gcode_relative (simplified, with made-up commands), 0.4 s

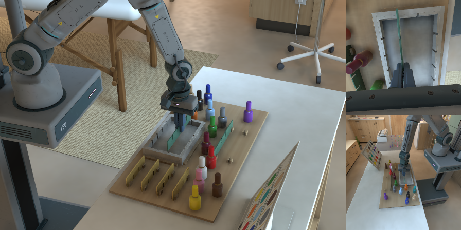R 474 138 73, 0 0 -100, -100 10 -1, 2. Base. Camera 897 -1148 1043, -27 78 -56, 95 31 -3

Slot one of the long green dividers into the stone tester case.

G91 G1 X1.1 Y1.6 Z-2.0 A0.0 B0.0 C0.0 S0.0
